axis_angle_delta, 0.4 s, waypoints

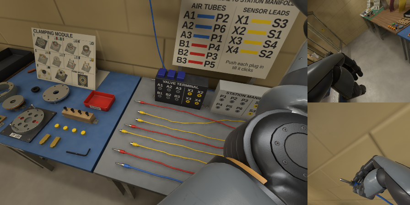R 686 -397 591, 74 61 -27, 63 -78 -3, 6, tips 15 35 124, 24 56 126, 6 59 125, -14 43 56. L 247 524 509, 0 1 -100, -68 -73 -1, 22, tips 16 -28 124, 25 -66 124, 6 -66 124, -13 -40 66. Base. Head -35 48. Camera 115 -45 615, 55 -38 -74, -57 -82 0

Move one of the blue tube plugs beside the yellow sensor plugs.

right position: -1.8 -0.1 5.9; rotation: 0.64 -0.77 0.02 4.8; gripper: 0.0; thumb: 0.5 2.7 -1.1; index: -0.1 -1.5 -0.6; middle: 0.0 -1.3 -0.6; ring: 0.0 -0.1 0.0
left position: 0.0 0.0 0.0; gripper: 2.2; thumb: 0.0 0.0 0.0; index: 0.0 0.0 0.0; middle: 0.0 0.0 0.0; ring: 0.0 0.0 -0.1
base: 0.0 0.0 0.0
